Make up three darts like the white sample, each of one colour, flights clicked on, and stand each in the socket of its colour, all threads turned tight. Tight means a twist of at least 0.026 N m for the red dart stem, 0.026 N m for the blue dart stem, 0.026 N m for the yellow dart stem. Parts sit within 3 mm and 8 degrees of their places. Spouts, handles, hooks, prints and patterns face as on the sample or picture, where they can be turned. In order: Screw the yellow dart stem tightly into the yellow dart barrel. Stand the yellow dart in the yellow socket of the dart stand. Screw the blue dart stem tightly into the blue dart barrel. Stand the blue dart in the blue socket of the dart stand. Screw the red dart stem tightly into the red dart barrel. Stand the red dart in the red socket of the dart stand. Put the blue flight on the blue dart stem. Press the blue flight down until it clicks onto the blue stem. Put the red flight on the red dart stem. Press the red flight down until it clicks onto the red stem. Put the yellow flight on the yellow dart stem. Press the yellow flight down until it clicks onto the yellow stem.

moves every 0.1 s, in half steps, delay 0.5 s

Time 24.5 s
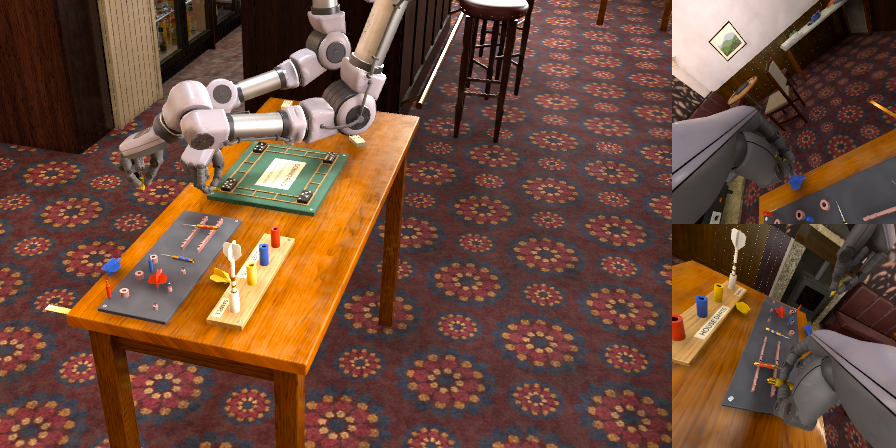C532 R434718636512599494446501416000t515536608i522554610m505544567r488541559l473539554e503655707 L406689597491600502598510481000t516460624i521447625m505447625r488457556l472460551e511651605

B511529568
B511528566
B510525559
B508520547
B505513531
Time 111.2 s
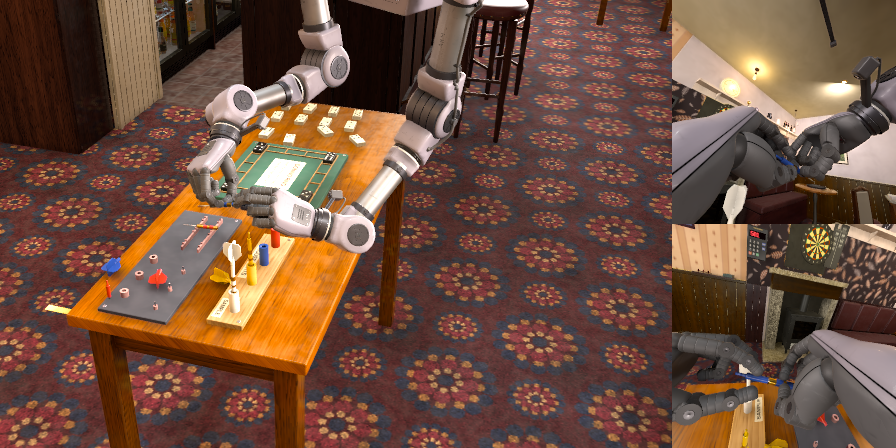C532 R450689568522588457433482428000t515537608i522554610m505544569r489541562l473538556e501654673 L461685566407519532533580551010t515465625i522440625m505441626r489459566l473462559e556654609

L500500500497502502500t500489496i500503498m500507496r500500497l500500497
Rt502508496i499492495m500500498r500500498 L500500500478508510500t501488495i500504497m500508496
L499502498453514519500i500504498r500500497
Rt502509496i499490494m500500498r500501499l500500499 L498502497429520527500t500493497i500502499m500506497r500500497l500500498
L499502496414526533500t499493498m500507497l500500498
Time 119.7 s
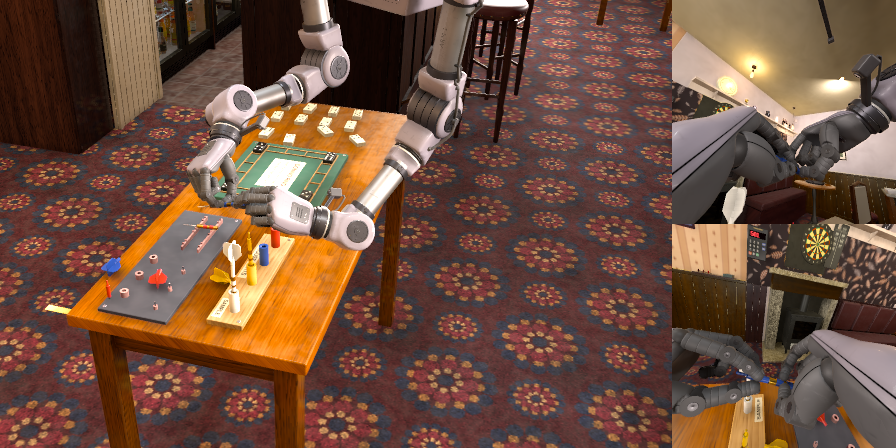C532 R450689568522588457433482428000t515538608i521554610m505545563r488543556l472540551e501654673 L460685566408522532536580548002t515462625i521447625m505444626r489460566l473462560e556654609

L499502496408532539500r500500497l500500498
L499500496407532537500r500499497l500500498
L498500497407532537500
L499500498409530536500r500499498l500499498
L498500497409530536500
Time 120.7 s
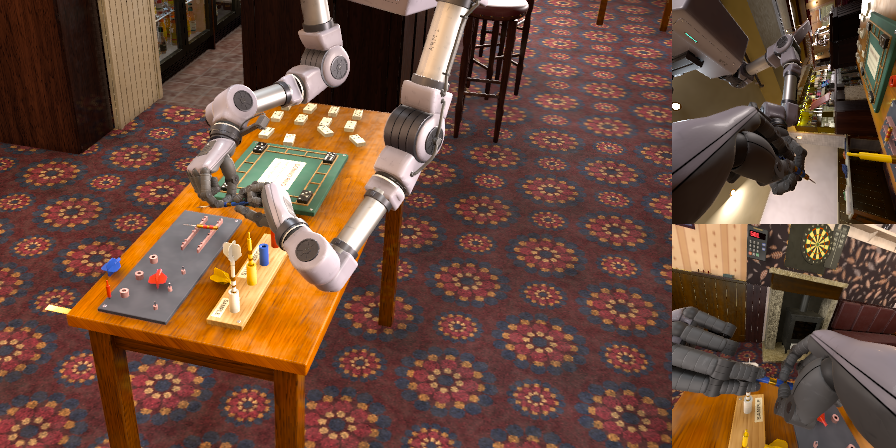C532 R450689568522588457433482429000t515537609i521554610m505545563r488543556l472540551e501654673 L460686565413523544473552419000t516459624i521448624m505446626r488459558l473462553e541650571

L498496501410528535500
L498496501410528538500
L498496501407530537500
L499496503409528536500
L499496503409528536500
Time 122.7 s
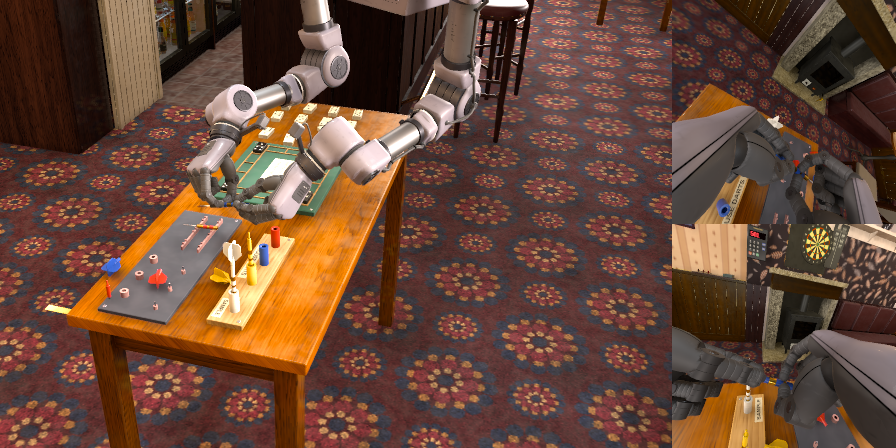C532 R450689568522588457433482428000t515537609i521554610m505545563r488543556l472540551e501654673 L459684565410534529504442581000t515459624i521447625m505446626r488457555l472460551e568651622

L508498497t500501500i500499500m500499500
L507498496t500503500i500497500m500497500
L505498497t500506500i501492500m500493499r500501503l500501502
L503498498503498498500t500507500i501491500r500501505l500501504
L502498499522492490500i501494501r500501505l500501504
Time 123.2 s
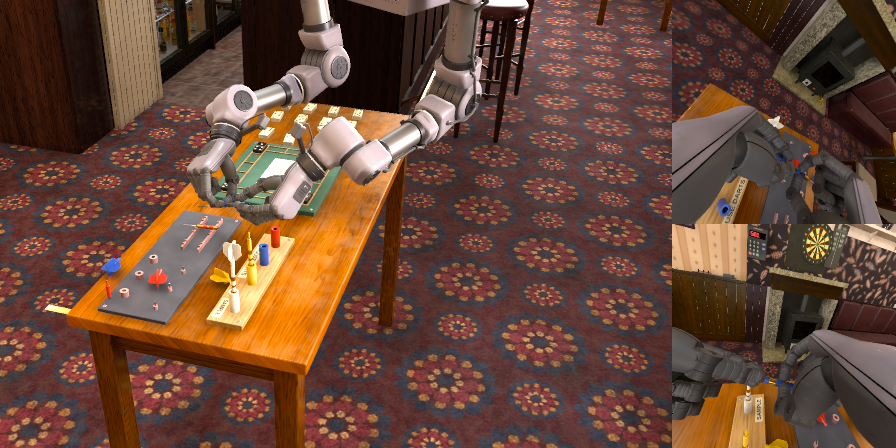C532 R450689568522588457433482428000t515537609i521554610m505545563r488543556l472540551e501654673 L460684565410533529504441581001t515461624i521446624m505444626r488457555l472460551e568651622

L498498497544486480500t500503500m500499500r500501506l500501505
L495500496567480470500r500501505l500501504
L496500493584476464500r500501505l500501504
L497502495591474460500l500501502
L498502494592474458500
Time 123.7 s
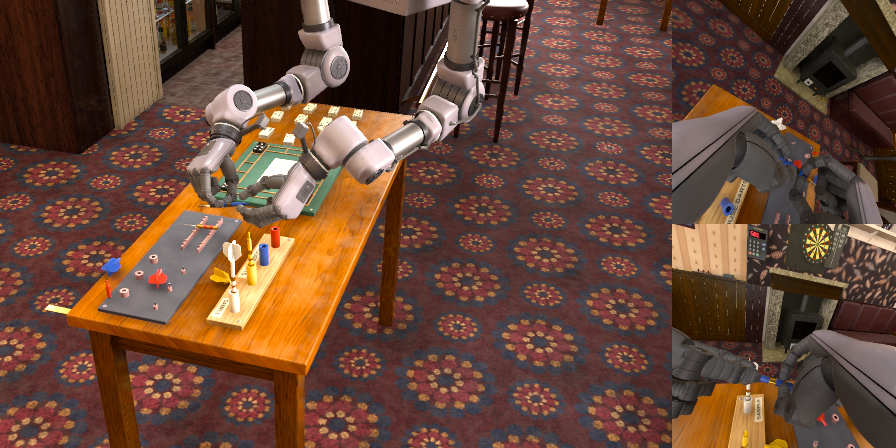C532 R450689568522588457433482429000t515537609i521554610m505545563r488543556l472540551e501654673 L461684564410534528503441580013t515466624i522439625m505438625r488458558l472460553e570651621

L498502497592474458500
L498504497591474460500
L498504497592472458500
L499504498592472461500
L500504500592472461500
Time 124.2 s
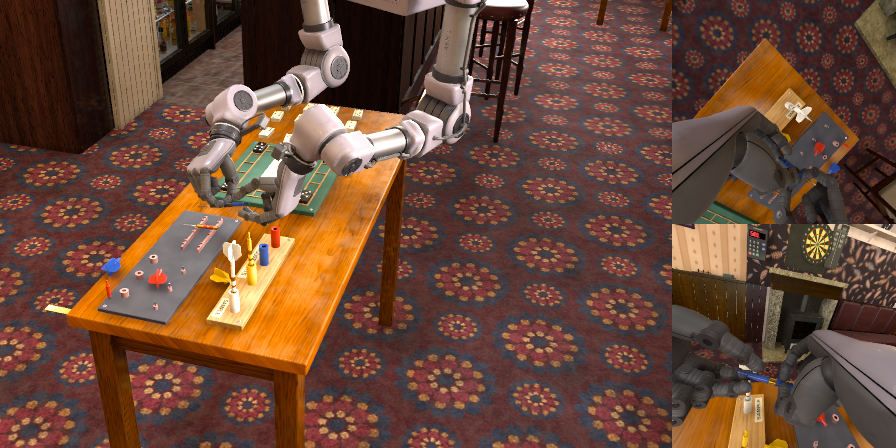C532 R450689568522588457432482429000t515537609i521554610m505545563r488543556l472540551e501654673 L461684563414538534471409529018t515469624i522436626m505437625r489460566l473462559e559655603

L502506499590472462500
L501504502590472462500
L501504502589472461500
L501506504589472461500
L501506504587470462500
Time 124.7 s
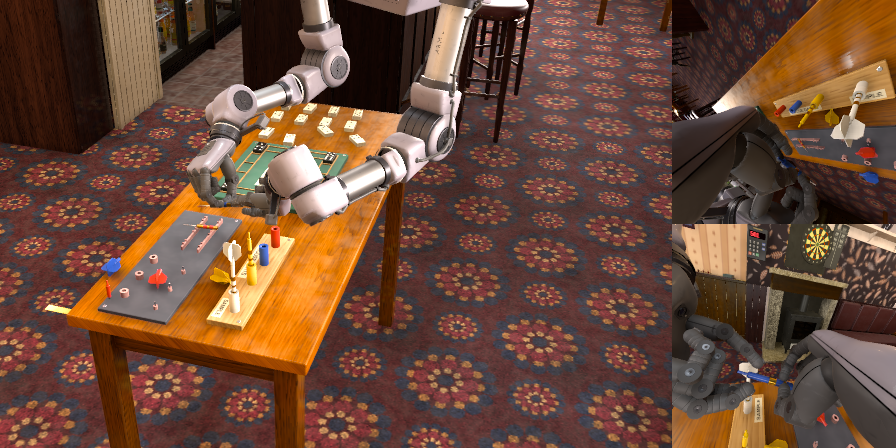C532 R450689568522588457432482429000t515537609i521554610m505545563r488543556l472540551e501654673 L460685563418535545443444439018t515469624i522436626m505437625r489460566l473462559e548653578

L502504506587470462500
L502502506587470462500
L500502507591470460500
L500502507588470459500
L499500506586470460500
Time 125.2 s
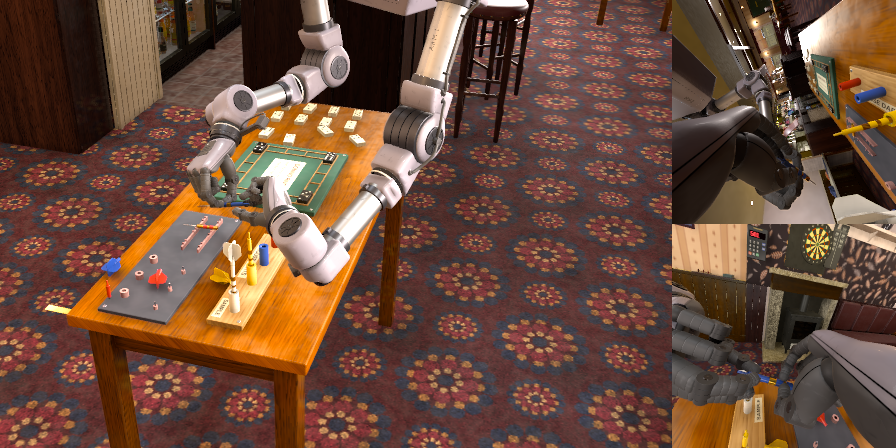C532 R450689568522588457432482429000t515537609i521554610m505545563r488543556l472540551e501654673 L460685564416525549459531414018t515469624i522436626m505437625r489460566l473462559e541649568

L500498507591470460500
L500498507587470462500
L501498504586470463500
L499496503575474468500
L499494503556480475500
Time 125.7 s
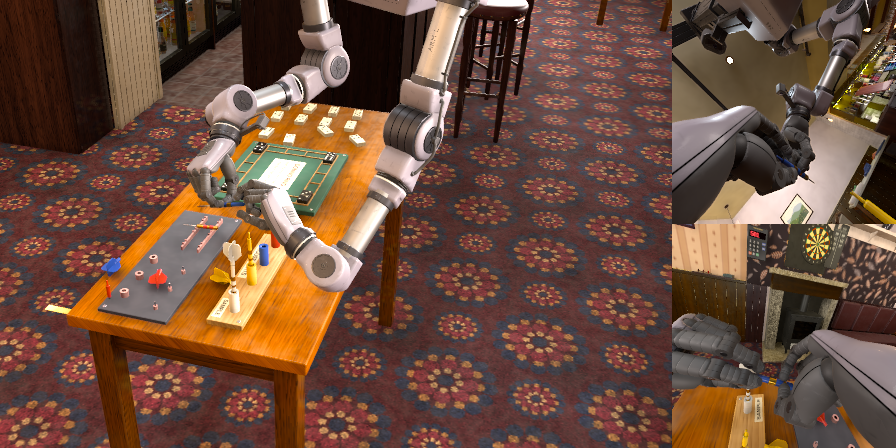C532 R449689568522588457433482428000t515537609i521554610m505545563r488543556l472540551e501654673 L460686565412520543503593464018t515469624i522436626m505437625r489460566l473462559e541651576

L498496501530488487500
L500498500511494495500
hold
hold
Lt500499500i500503500m500502500
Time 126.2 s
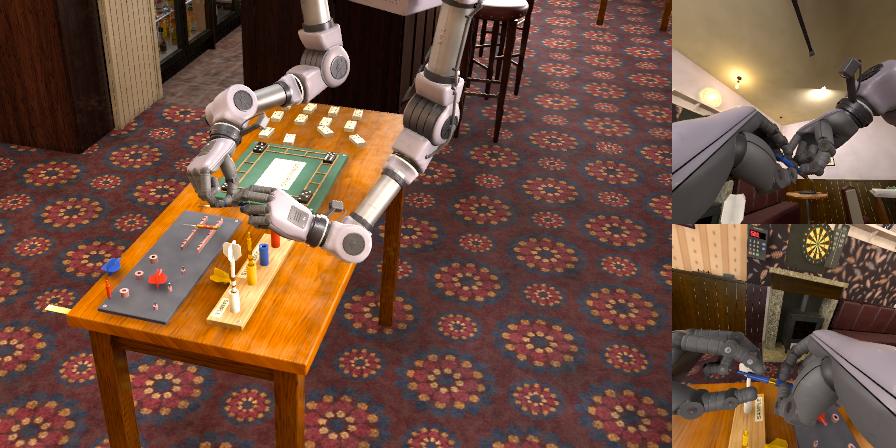C532 R450689568522588457433482428000t515537609i521554610m505545563r488543556l472540551e501654673 L460685566409520537535584541018t515469624i522436626m505437625r489460566l473462559e553655602

Lt500495500i499506500m500505500
hold
L497500499t500495500i499506500m500505500
Lt500496500i499506500m500505500
Lt500496500i499506500m500505500
Lt500496500i500505499m500505500
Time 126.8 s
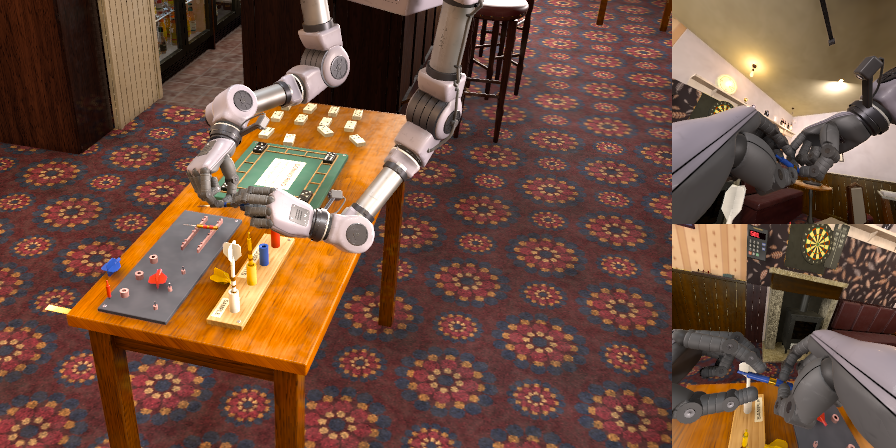C532 R450689568522588457433482429000t515537609i521554610m505545563r488543556l472540551e501654673 L460685565408520535536579550016t515469624i522438626m505438625r489460566l473462559e556654608

Lm500501500
Lt500496499i500503499m500502499r500500499
L501500502496502501500t501491496i500505498m500504497r500500497l500500498
L501502502475506509500t501490496m500505497
L500502500454514521500t500493497r500500497l500500497
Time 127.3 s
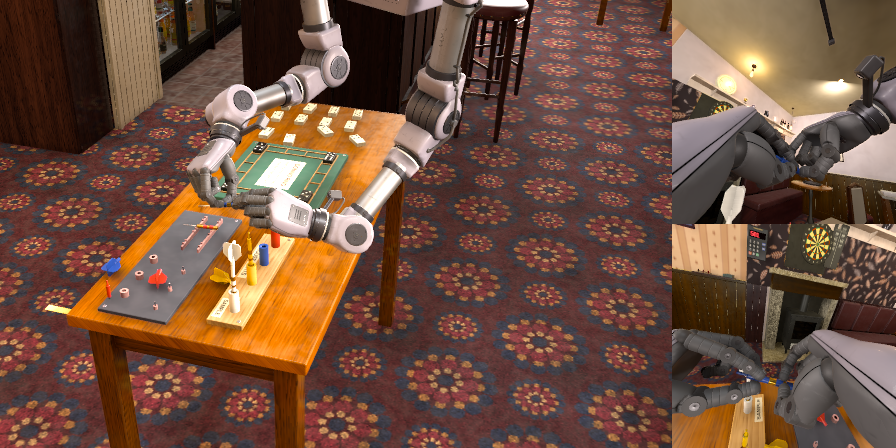C532 R450689568522588457433482428000t515537609i521554610m505545563r488543556l472540551e501654673 L460685565408520535536579550002t515462625i521447626m505445626r489460566l473462559e555654607

L498502497432522531500t500493498r500500497
L499502496414526537500m500505498l500500498
L499502496407528540500t501491497i500505499r500500497l500500498
L501502497405530541500t501489497m500506498r500499497l500500498
L501502497407530540500t501489496i500506498l500499498
L501502497405530538500m500506497r500499497l500499498
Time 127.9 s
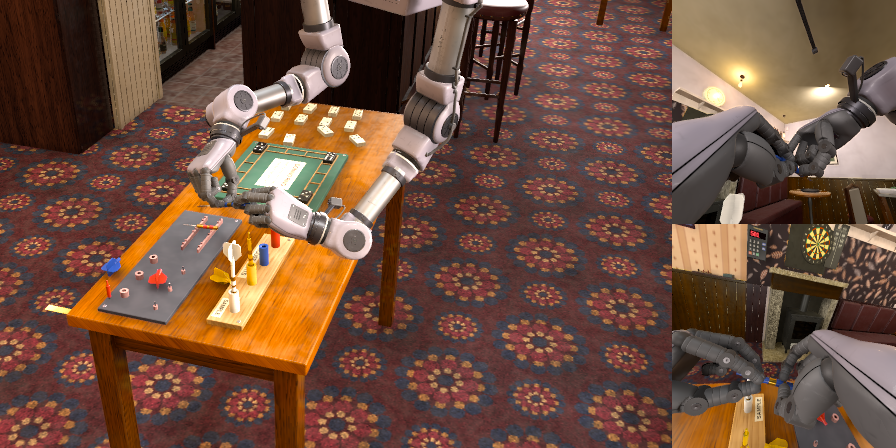C532 R450689568522588457433482428000t515537609i521554610m505545563r488543556l472540551e501654673 L460685566409520536532589533000t515460624i521449625m505446625r489460563l473462557e553655602

L498500497404528537500l500499498
L498500497404528537500r500499498l500499498
L499500498407528537500
L499498498407528537500
L499496498406530535500
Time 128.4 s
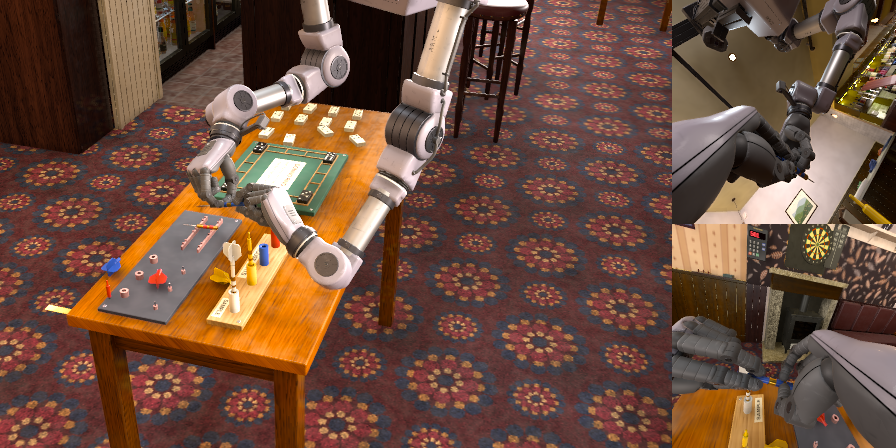C532 R450689568522588457433482429000t515537609i521554610m505545563r488543556l472540551e501654673 L460686565411519541495587450000t515460624i521449626m505446626r488459559l473462554e542651576

L499496498406530535500
L499496498406530535500
L500498500408528534500
L498496501408528534500
L498496501409530536500
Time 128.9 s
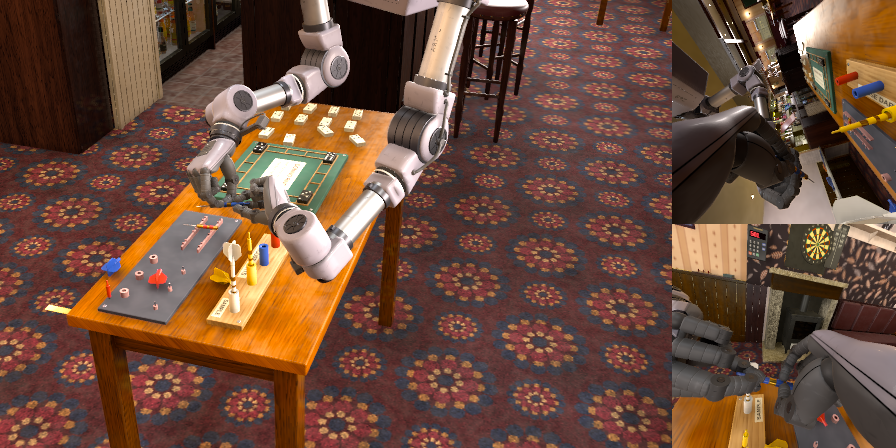C532 R450689568522588457433482428000t515537609i521554610m505545563r488543556l472540551e501654673 L459686565414526543458510410000t515460624i521450625m505446625r488458556l472461551e543650572

L499496503407530537500
L501496504404528537500
L501496504406528535500
L501496504409528536500
L502498503422524530500
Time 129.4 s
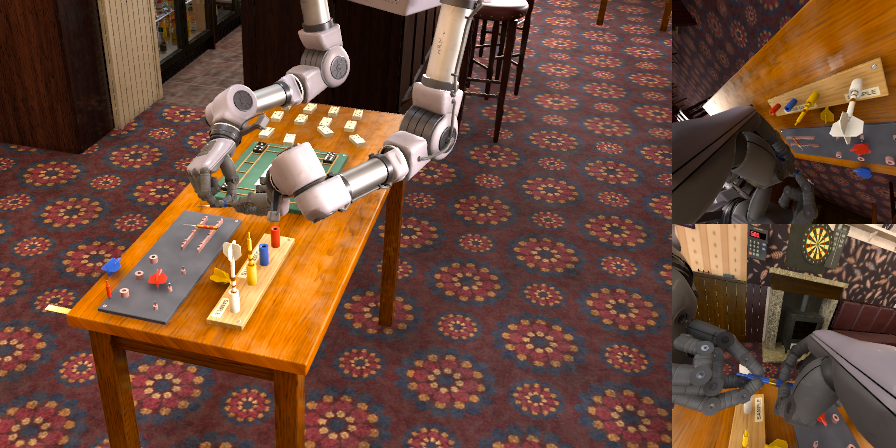C532 R450689568522588457433482428000t515537609i521554610m505545563r488543556l472540551e501654673 L459685564415535539449428453000t516460624i521450625m505447625r488458556l472461551e550654583

L502500503439516523500
L501500502467508515500
L500500500489502505500
Rt503514492
hold
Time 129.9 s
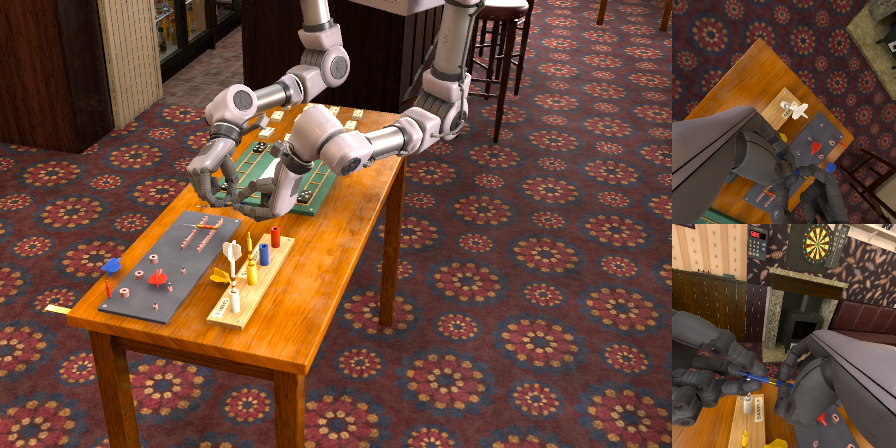C532 R450689568522588457433482428000t515537609i521553610m505545563r488543556l472540551e501654673 L459684565412536532478411541000t518459624i521449625m505448624r488458556l472461551e560654610

Lt498493498i500506498m500502499r500499500l500499500
L503500501501500502500t499498499i500502499m500501499r500499500
L504498499t500501500i500499500m500499500r500501500l500501500
L506498498r500501500l500501500
L507498496t499501500m500499500
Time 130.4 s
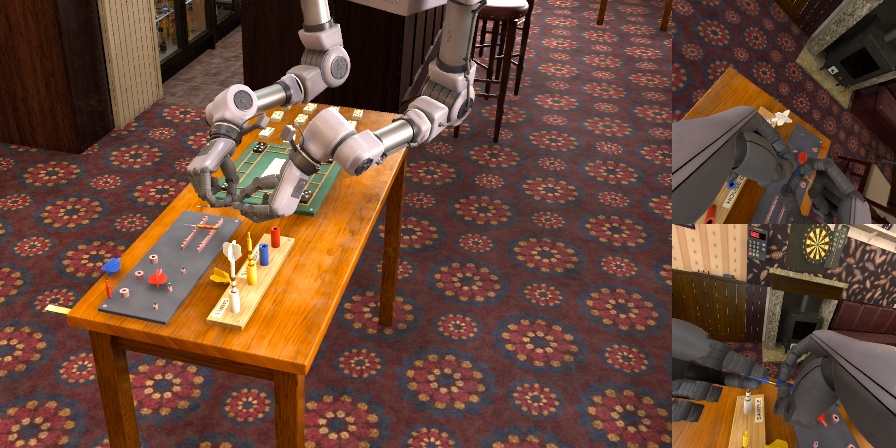C532 R450689568522588457433482429000t515537609i521553610m505545563r488543556l472540551e501654673 L459684565411536529491426566000t519458623i521448626m505449624r488458556l472461551e564652619

L507498496t499501500i500500499m500499500
L507498496t499503500i500498500m500497500
L508498497t498508500i501490500m500492500r500501503l500501502
L506498498504498499500t497509500i501488499m500489500r500501505l500501505
L502500499522492490500i501493499r500501505l500502505
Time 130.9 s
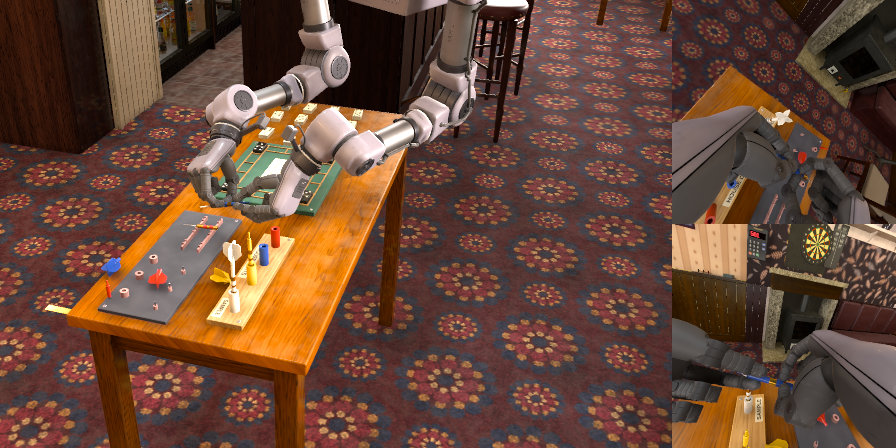C532 R450689568522588457433482429000t515537609i521553610m505545563r488543556l472540551e501654673 L459684565411535529492425566000t520460624i521446626m505448624r488458556l472460551e565652619

L498500497544486480500t498503500i500499499m500497500r500501506l500501505
L495500496565480472500i500502500m500500501r500501505l500500504
L498502497582476465500
L498502497590472462500r500500502
L498502494591472460500t499500501
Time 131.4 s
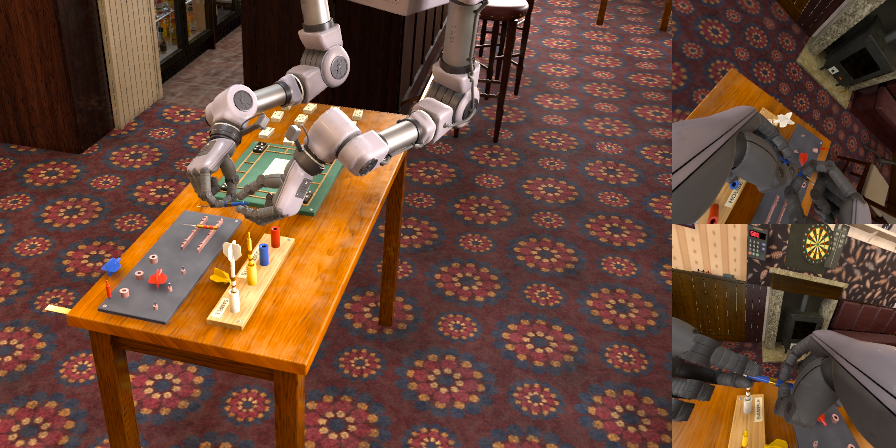C532 R450689568522588457433482429000t515537609i521553610m505545563r488543556l472540551e501654673 L461684564411535529492425566009t518465624i522440626m505442625r488459558l473461552e566652617

L498502497592474461500
L499502498592474461500
L499504498590472462500
L500504500588472463500
L500504500590472465500
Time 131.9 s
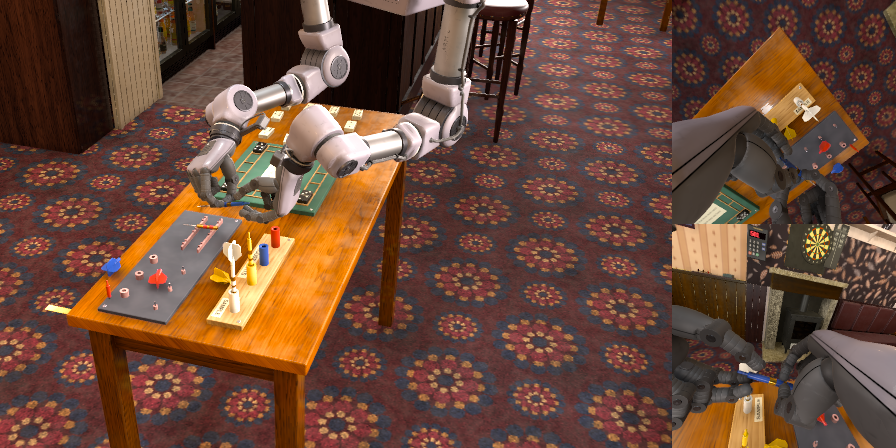C532 R450689568522588457432482429000t515537609i521553610m505545563r488543556l472540551e501654673 L461684564414538534462408507018t516470624i522437625m505437626r489460565l473462559e556655598

L500504500590472465500
L501506502587472464500
L501506504587470464500
L501504504586470463500
L501502504586470463500
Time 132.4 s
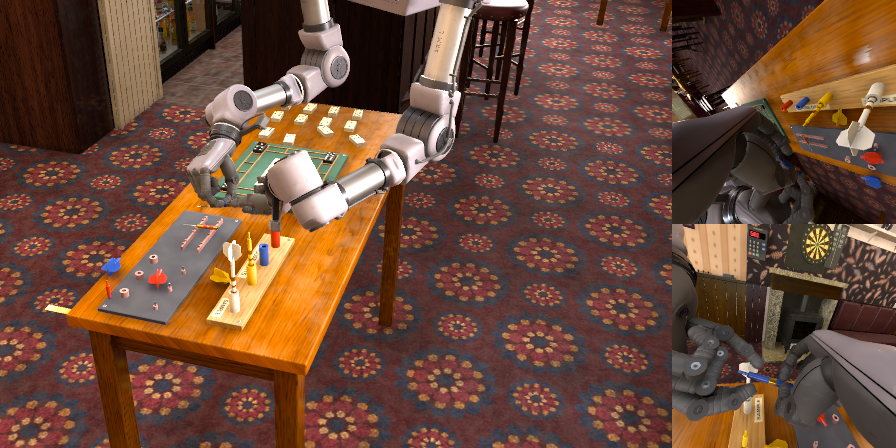C532 R450689568522588457432482429000t515537609i521553610m505545563r488543556l472540551e501654673 L460685564417535544444454431018t515470625i522437625m505437626r489460566l473462559e547652576

L499502506588470463500
L500502507584472464500
L500502507571474470500
L501502504556480475500
L499500503530488487500
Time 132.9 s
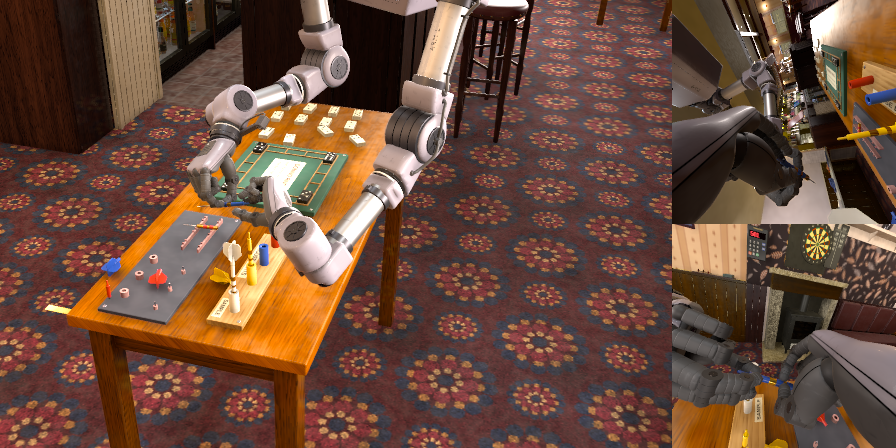C532 R450689568522588457432482429000t515537609i521553610m505545563r488543556l472540551e501654673 L460685564415526546466540415018t515470625i522437625m505437626r489460566l473462559e541649569

hold
hold
L500500500500500500500
hold
hold
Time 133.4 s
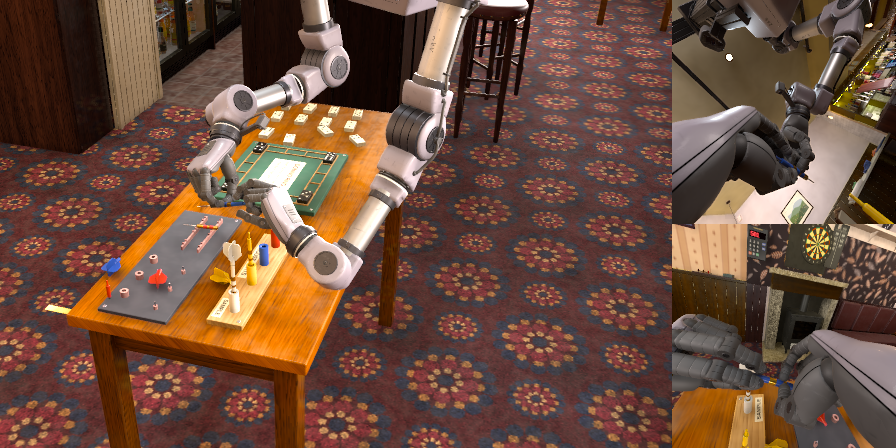C532 R450689568522588457433482428000t515537609i521553610m505545563r488543556l472540551e501654673 L460686565412521543503592460018t515470625i522437625m505437626r489460566l473462559e543652578

Lt500497500i500501500m500502500
L501498497500502500500t500494500i500505500m500506500
L499500498t500494500
L497500499t500494500i500505500m500506500
Lt500494500i500505500m500506500
Lt500494500i500505500m500506500
Li499505500m500503500
